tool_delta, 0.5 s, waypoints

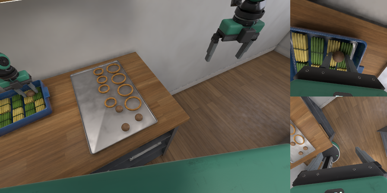R 288 289 404, 0 100 0, 99 0 14, 110. L -621 549 441, 0 100 1, 83 -1 56, 44. Base. Camera 586, 0 80 60, 100 0 0

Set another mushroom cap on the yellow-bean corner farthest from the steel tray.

R500500500500500500500 L490508459501500500500
